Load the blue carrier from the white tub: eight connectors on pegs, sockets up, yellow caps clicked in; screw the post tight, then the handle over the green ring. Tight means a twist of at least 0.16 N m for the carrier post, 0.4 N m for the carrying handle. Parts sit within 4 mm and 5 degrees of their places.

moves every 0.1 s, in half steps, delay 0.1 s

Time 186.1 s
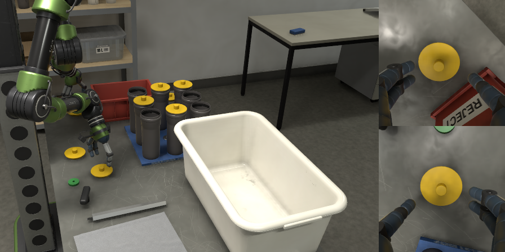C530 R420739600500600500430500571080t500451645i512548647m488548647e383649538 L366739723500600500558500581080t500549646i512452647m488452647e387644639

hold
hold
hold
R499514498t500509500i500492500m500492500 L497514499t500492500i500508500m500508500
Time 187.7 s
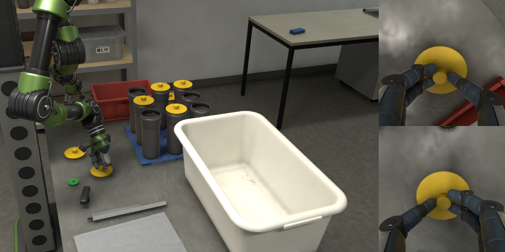C530 R420749598500600500430500571013t500485644i512516646m488515646e383651541 L366749722500600500558500581015t500516645i512484647m488483647e388647643

Rt500518492i500484494m500485494 Lt500484493i500513495m500514495
Rt500524487i500480491m500481491 Lt500486494i500510496m500512495
R498496501t500521489i500482492m500483493 L500498500t500488495
R501476502t500519491 L500478500m500512496
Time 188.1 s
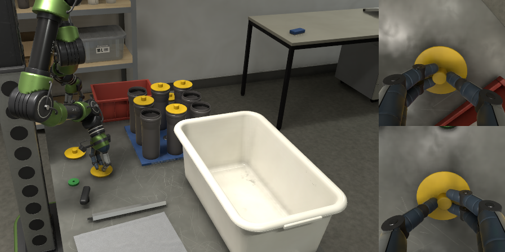C530 R420749598500600500430500571010t500487644i512515646m488515646e383651541 L366749722500600500558500581011t500514645i512486646m488485646e388647643

R501450504 L498456507t500489496i500509497m500511496
R505418513500498500500 L488446537499504496500
R510396522500494500500i500483493 L479454573497510493500
R518378536500490500500 L475474608494518490500
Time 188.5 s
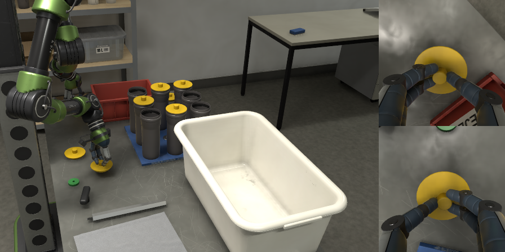C530 R421739600500600500429500571010t500487644i512515646m488515646e382649538 L365742726501600499560500580012t500514645i512486646m488485646e387648644

R527370548498488501500 L482492631492524490500
R533366558498486501500 L506504639493530494500t500489496i500508497
R541366561498486501500t500517492 L537506636497532497500t500490496
R547370561500484500500 L572498620501536502500t500489496i500509497
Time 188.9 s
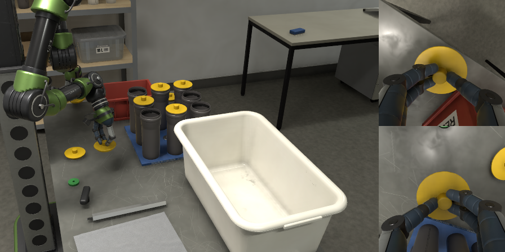C530 R425721606500600499425500566010t500487644i512515646m488515646e380649539 L363742744505600496569500572012t500514645i512486646m488485646e377657655

R557374559500482500500 L598486604506536504500t500487495i500510496m500512496
R570380559500480500500 L616472584509536507500t500486494i500511496m500513495
R582390558502480499500 L623462570511534506500t500485493i500512495m500514494
R599406556502480499500 L627450558511534506500t500486494m500514495
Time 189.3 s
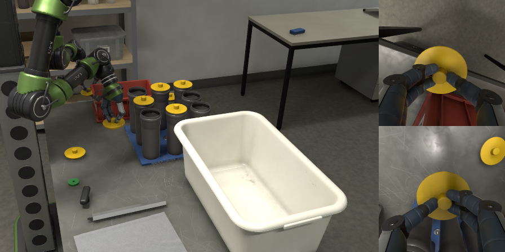C530 R435699617499600500418500557010t500487644i512515646m488515646e379657554 L380739762500600498583501555011t500514645i512487646m488485646e360664669

R606424552502480499500 L621446548512532504500
R582450535 L589456532510524503500
R550474517499492498500
R519490504 L519490504502506499500
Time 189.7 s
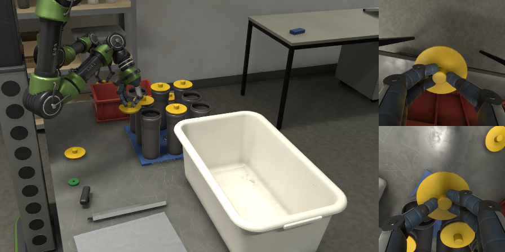C530 R449689624499600500414499550010t500487644i512514646m488515646e383663570 L396732768497600503591501543011t500514645i512487646m488485647e357665677

Lt500491497i500508497m500510496
hold
hold
hold
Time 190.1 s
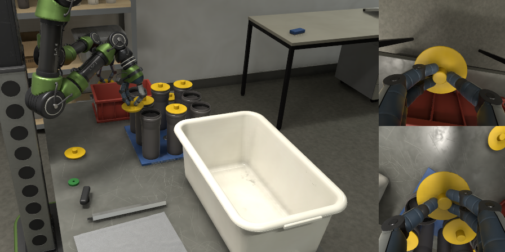C530 R450689624500600500413500550010t500487644i512514646m488515646e383663570 L397732768498600503591501542012t500514645i512487646m488485646e357665677

R542496514500494500500 L538476509503510501500
R582492524500488500500 L577454516505520502500
R603494527500486500500 L610432518507530502500
R593498524500488500500 L622426511505534502500t500491497i500507497m500509497
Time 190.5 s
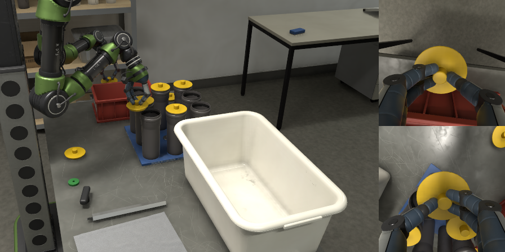C530 R459688627500600500411500546010t500487644i512514646m488515646e388665578 L406726770497600506594501534012t500514645i512487646m488485646e357666682

R561502515 L625424497505534502500
L623422480503534501500t500489495i500509496m500510496
R508498499501498497500 L621426464502532499500t500491496i500507497m500509497
R499498496 L618430450499532498500t500490496i500508497
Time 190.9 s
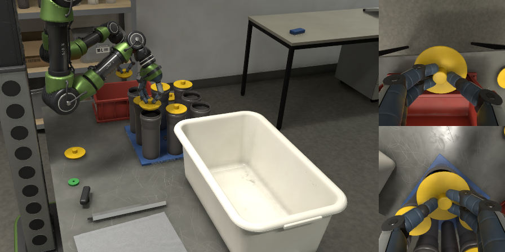C530 R467689629499600500410500543010t500487644i512514646m488515646e392666584 L426714769497600509599502516011t500514645i512487646m488485646e360667691

L616436438497530499500t500487495i500510496m500512496
L615442430497530499500t500484493i500512495m500514494
R500500500t500516493 L614446422497530497500
L611450416495530498500
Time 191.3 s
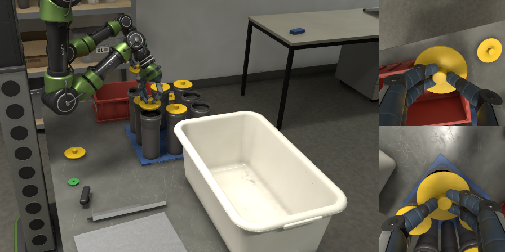C530 R467688629500600500410500543010t500487644i512514646m488515646e392666583 L442706760498600508600502501011t500514645i512487646m488485646e364667696

L607450412495528498500t500485494
L603450407495526498500
L600450404495526498500
L597452401495526498500
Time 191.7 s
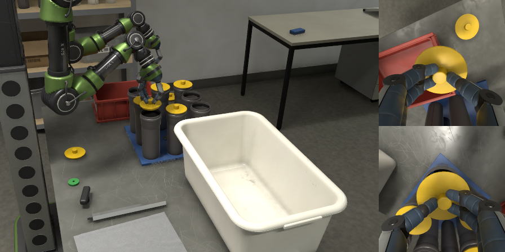C530 R467689629500600500410500543010t500487644i512514646m488514646e392666583 L460698746500600507599501486011t500514645i512487646m488485646e371666701

Rt500516493 L596452399495526498500
Rm500484493 L593452396495524498500
L589454393495522498500
L585456388496522500500t500487495i500511496m500512496
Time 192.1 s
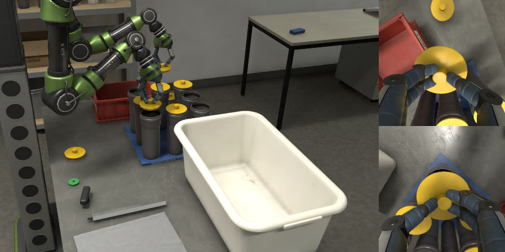C530 R467689629500600500410500543010t500487644i512514646m488514646e392666583 L475691731502600504596500472011t500514645i512487646m488485646e381665703

L582460385496522500500t500489496i500510497m500511496
L581462381496522500500t500490496i500509497m500510496
L577470378496522500500i500508497
L574478375498522501500t500489496i500509496
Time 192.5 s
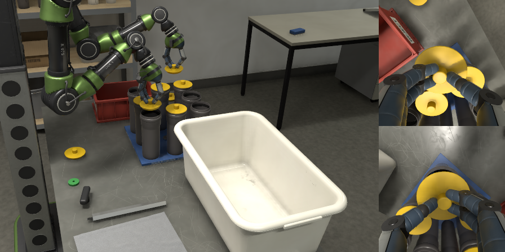C530 R467689629500600500410500543010t500487644i512514646m488514646e392666583 L489685712502600502592499461011t500514645i512487646m488485646e392662702

L570490370498520501500t500490496
L566500370498520501500t500489496i500510496m500511496
Rt500515494i500484493 L559512370498520501500t500487495i500511496m500512496
L552522373498518501500t500486494i500511495m500513495
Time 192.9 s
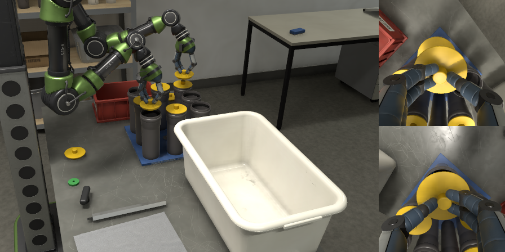C530 R467689629500600500410500543010t500487644i512514646m488514646e391666583 L501683692501600501587500451011t500514645i512487646m488485646e402658697

L541526390498516501500
L528526412498512501500m500512495
L516518447497508499500
hold
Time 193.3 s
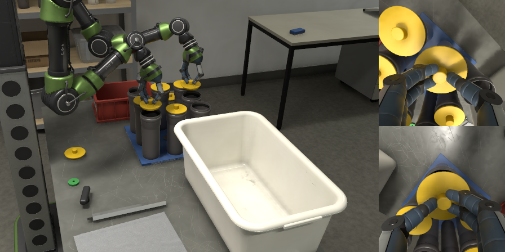C530 R467689629500600500410500543010t500486645i512514646m488514646e391666583 L507688675500600501582501443011t500514645i512487646m488485646e409654691

L501502491t500491497i500508498m500509497
Li500508497
hold
hold
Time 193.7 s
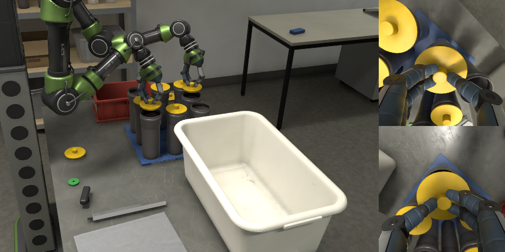C530 R467689629500600500410500543010t500486645i512514646m488514646e391666583 L508689673500600500582500443011t500515645i512487646m488485646e410654690

hold
hold
R496498500 L496496501
Lt500491497i500507497m500508497
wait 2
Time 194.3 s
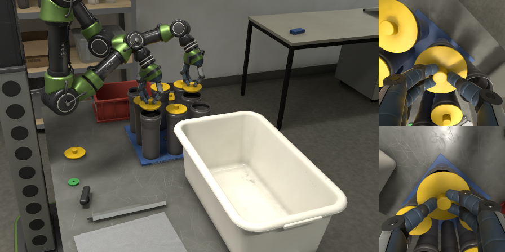C530 R467688629500600500410500543010t500486645i512514646m488514646e391666583 L508688673500600500582500443012t500515645i512487646m488485646e410654690

L497498499
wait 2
R501518497501500502500 L497516499499500503500
R502536495 L497536499496502506500
R502546495 L497548499
R499546498 L498546501
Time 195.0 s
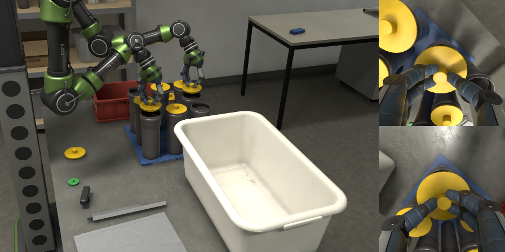C530 R467691628499600501410499543010t500486645i512514646m488514646e391666583 L508690673499600499582500442012t500515645i512487646m488485646e410654690

R497540499 L498540501501500502500
R497534499500500500500 L498534501
R497522499 L497522499
R498512501 L496514500500500500500
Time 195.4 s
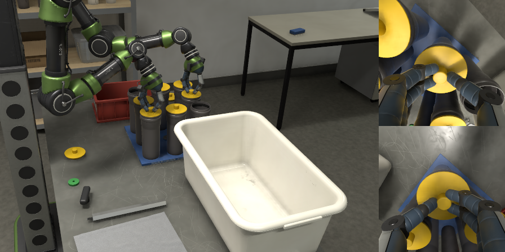C530 R467698628499600501410499543010t500486645i512514646m488514646e389666581 L508697673497600498581501442011t500515645i512487646m488485646e410654691

Lt500490496i500508497m500509496
Lt500488495i500510497m500511496
Lt500486494i500511496m500512495
Lt500484493i500512495m500514495
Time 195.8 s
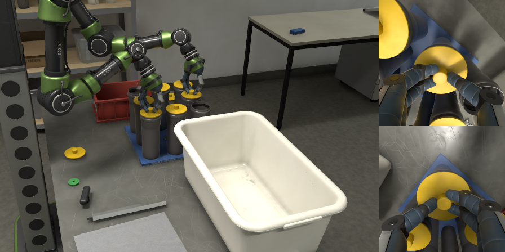C530 R467698628500600501410499543010t500487644i512514646m488514645e389666581 L508698672498600498581501442011t500514645i512487645m488486646e410654691

R497508499 L496508500t500483492i500513494m500515494
R497502499 L496500500t500482492i500514494
R500498500 L496496500
R500494500 L496492500t500481491i500515494m500516493
L496492500
R497494499 Lt500483493i500513495m500515494
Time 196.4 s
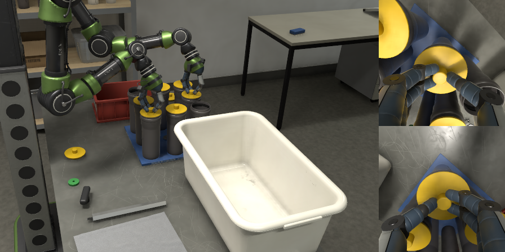C530 R468698628499600501410499543010t500486645i512514646m488514646e389666581 L508698672497600498581501442010t500514644i512487645m488486646e410654691

R496494500 Lt500487495i500510496m500512495
Lm500512496
L498496501t500487495
hold
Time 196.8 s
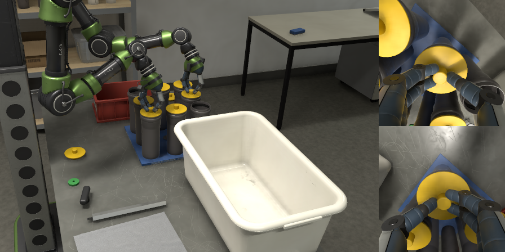C530 R467697628499600501410499543010t500486645i512514646m488514646e389666581 L508697672497600498581501442011t500514645i512487645m488486646e410654691

hold
hold
R498502501t500513495i500487495m500487495 L498500501t500490496i500508497m500509496
R497504499t500505498i500495498m500495498 L496504501t500496499i500503499m500504499
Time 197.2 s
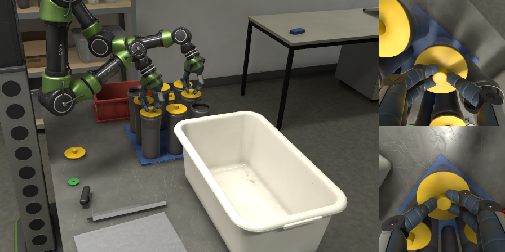C530 R467697628499600501410499543010t500486645i512514646m488514646e389666581 L508697672497600498581501442011t500514645i512487645m488486646e410654691

Rt500499500i500501500m500501500 Lt500501500i500499500m500499500
R497500499t500498500i500502500m500502500 L497500499t500502500i500498500m500498500
R498498501t500497500i500503500m500503500 L497496499t500503500i500497500m500497500
R498492501t500496500i500504500m500504500 L497492499t500504500i500496500m500496500
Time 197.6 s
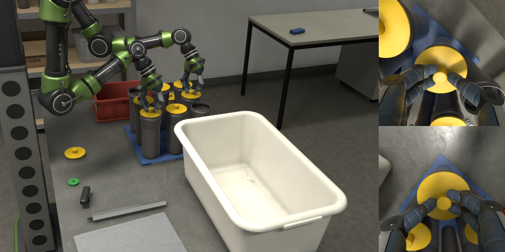C530 R467697628499600501410499543015t500484645i512516646m488516646e389666581 L508697672497600498581501442015t500517645i512485646m488484647e410654691

R498472501t500489500i500511500m500511500 L498472501t500511500i500488500m500489500
R493448503502502499500t500481500i500519500m500520500 L497450508500498500500t500518500i500481500m500482500
R474424510508508499500t500475500i500525500m500525500 L493436537500492500500t500524500i500475501m500476500
R451412517515516499500t500477500i500523500m500522500 L488438573500486500500t500523500i500477501m500477500
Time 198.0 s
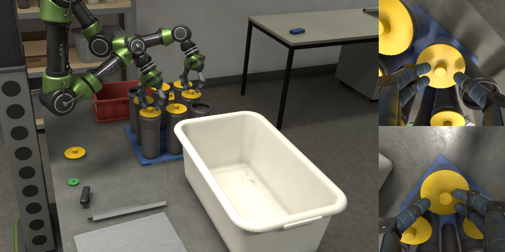C530 R467693628499600501410499543041t500470645i512528646m488529646e390666582 L508693673497600498582501442041t500530645i512472646m488471647e410654691

R428428524522526500500 L481460608501480502500
R411454524526534501500t500492500i500508500m500507500 L477484629501476502500
R405490521527540503500 L476508638501474502500
R409516514527542504500 L476526638501472502500m500499500
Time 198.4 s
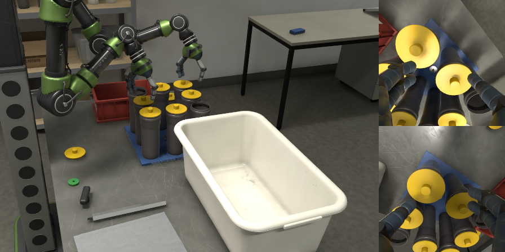C530 R456682632501599513417494555078t500452645i512547646m488547646e389666580 L505687689497600498587502451079t500548645i512453647m488452647e409654695

R419542507524544506500 L476542633501472502500i500499500
R428558502523546508500 L475554630503470501500
R435570499519546510500 L473564626502470499500
R439574498517546511500 L473570624502470499500
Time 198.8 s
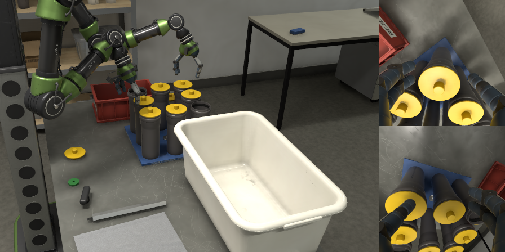C530 R444688634503597526433483572079t500451645i512548646m488547646e383663568 L502693710496600498594503466080t500549645i512453647m488452647e405656702

R440578495513548512500 L471576618502470499500
R442576494511548511500 L469580615502470499500
R445576491509548512500 L466584612502468499500
R444576489509548512500 L463586611502468499500
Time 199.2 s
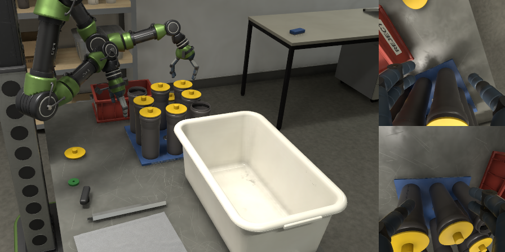C530 R435701633505595532455474585079t500451645i512548646m488547646e381659559 L498706729497600497598503482080t500549645i512453647m488452647e401658707

R446574489509548512500 L463586609504468499500
R446570489507550512500 L460588608504468499500
R446566489505550513500 L457588606503468497500
R447562490503550514500 L455586605503468497500
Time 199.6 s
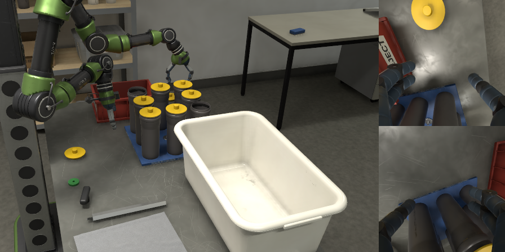C530 R425714631508594534484468593079t500451645i512548646m488547646e382656551 L491722749498600498600502502080t500549645i512453647m488452647e397658712

R447558490501548513500 L454584603503468497500
R447556490499548513500 L452580598504470499500
R447550490497548514500 L457570583504472499500
R448548492497548514500 L463556566504478499500
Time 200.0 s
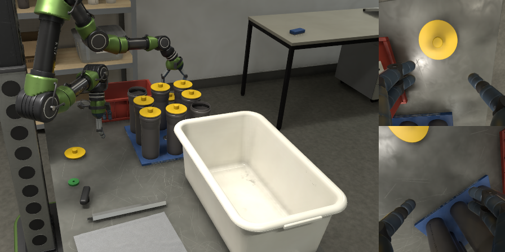C530 R417723630511594531512467594079t500451645i512548646m488547646e386655548 L484735765499600498598501519080t500549645i512453647m488452647e397657717

R448542494495548515500 L475534542504486499500
R448538494492548514500
R449532496491548514500
R449530496491548514500
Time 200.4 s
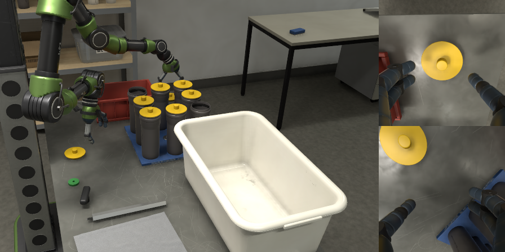C530 R410729629511596526535472589079t500451645i512548646m488547646e389656548 L481739770500600500597500525080t500549645i512453647m488452647e397657719

R448526499489548515500
R449524500489546515500
R447524501489546515500
R447522501489546515500
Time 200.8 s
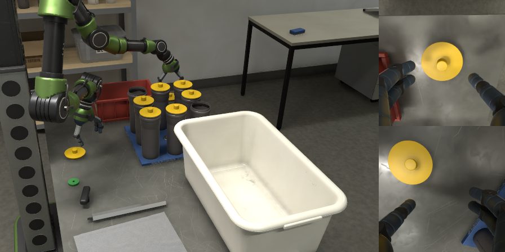C530 R402733629510598517559480578079t500451645i512548646m488547646e393657549 L481739770500600500597500525080t500549645i512453647m488452647e397657719

R445522502486546514500
R445520502486546514500
R445518502486546514500
R449516500486544514500
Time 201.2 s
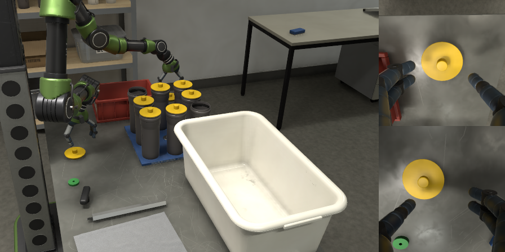C530 R393737629505600507580491559079t500451645i512548646m488547646e397659552 L481739770500600500597500525080t500549645i512453647m488452647e397657719

R456514502488538513500
R465510503491530510500
R475506501494520507500
hold
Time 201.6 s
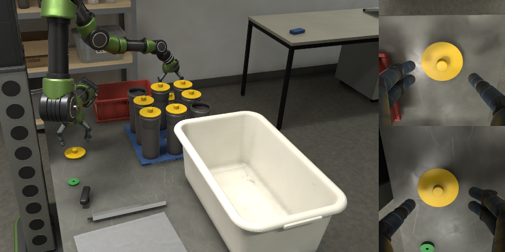C530 R387739630501600501590499544079t500451645i512548646m488547646e399659554 L481739770500600500597500525080t500549645i512453647m488452647e397657719

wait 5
R499500498
L499498498
hold
R499500498
